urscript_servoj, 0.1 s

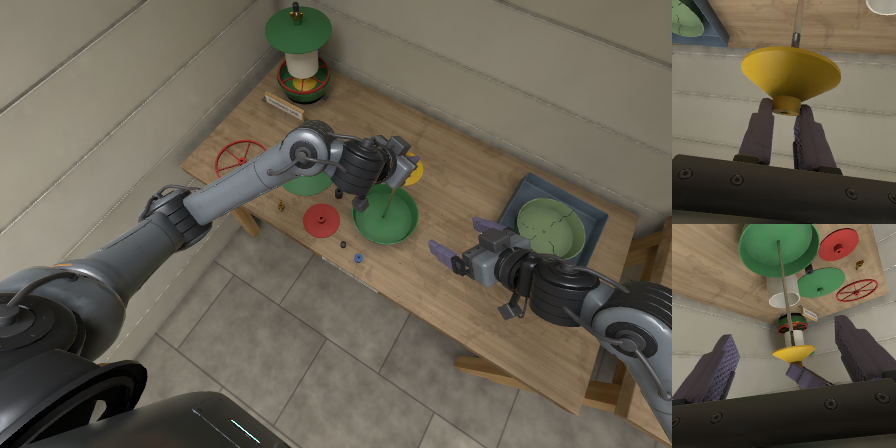R joints 52 48 -60 115 -53 -18 76, 497 -66 342, 36 61 -71, -87 50 0, 94. L joints 32 27 -34 110 -50 -64 81, 594 100 357, 74 -20 -64, 26 97 0, 23. Torso joints 538. Base. Camera 207 30 905, 31 20 -93, 54 -84 0
servoj([0.9124, 0.8351, -1.0523, 2.0147, -0.9269, -0.3063, 1.3297]) # right
rq_move(0) # right
servoj([0.5562, 0.4705, -0.5901, 1.9251, -0.8767, -1.1180, 1.4061]) # left
rq_move(192) # left
set_torso([0.538])
set_base([0.000, 0.000, 0.0000])

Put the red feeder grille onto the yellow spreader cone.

servoj([0.5532, 0.4754, -0.5914, 1.9276, -0.8710, -1.1154, 1.4039]) # left
rq_move(254) # left
set_base([0.000, 0.000, 0.0003])
